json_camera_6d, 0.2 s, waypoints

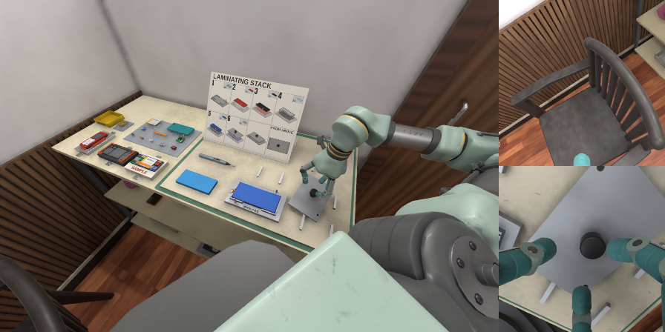R 220 61 611, -11 64 76, 91 37 -19, 48, tips 0 -32 147, 27 16 147, -28 16 146. L -590 220 125, -60 -1 80, 57 -70 43, 142, tips 0 82 147, 71 -41 147, -71 -41 147. Base. Head -33 47. Camera 577, 0 -68 -73
{"right": {"position": [0.220, 0.061, 0.611], "rotation": [0.403, -0.668, 0.625, 0.909, 0.372, -0.188], "gripper": 0.048, "thumb": [0.000, -0.032, 0.147], "index": [0.027, 0.016, 0.147], "middle": [-0.028, 0.016, 0.146]}, "left": {"position": [-0.590, 0.220, 0.125], "rotation": [-0.552, -0.717, -0.426, 0.574, -0.697, 0.428], "gripper": 0.142, "thumb": [0.000, 0.082, 0.147], "index": [0.071, -0.041, 0.147], "middle": [-0.071, -0.041, 0.147]}, "base": [0.000, 0.000, 0.000], "head": [-0.584, 0.816]}

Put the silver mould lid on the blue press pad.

{"right": {"position": [0.225, 0.064, 0.614], "rotation": [0.402, -0.670, 0.624, 0.910, 0.369, -0.190], "gripper": 0.049, "thumb": [0.000, -0.033, 0.147], "index": [0.028, 0.017, 0.147], "middle": [-0.027, 0.016, 0.146]}, "left": {"position": [-0.591, 0.220, 0.126], "rotation": [-0.553, -0.716, -0.426, 0.575, -0.698, 0.427], "gripper": 0.142, "thumb": [0.000, 0.082, 0.147], "index": [0.071, -0.041, 0.147], "middle": [-0.071, -0.041, 0.147]}, "base": [0.000, 0.000, 0.000], "head": [-0.584, 0.816]}
